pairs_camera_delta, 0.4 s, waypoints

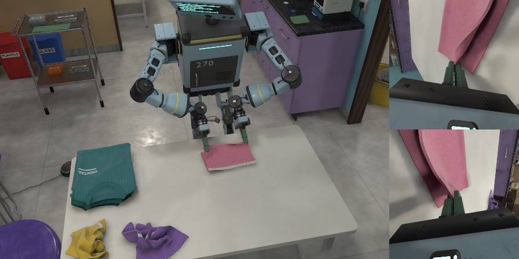R 63 101 1913, 22 97 -12, 14 -15 -98, 3. L 263 59 1949, 23 97 -11, -14 15 98, 4. Base. Camera 2172, -5 -76 -65

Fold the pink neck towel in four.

R: position x=-1 y=+1 z=+7 rotation rx=-1.6 ry=+0.4 rz=-0.6 grip=-3 | L: position x=-1 y=+1 z=+7 rotation rx=-1.7 ry=+0.1 rz=-0.1 grip=-4 | base forward=+0 left=+0 turn_left=+0.0
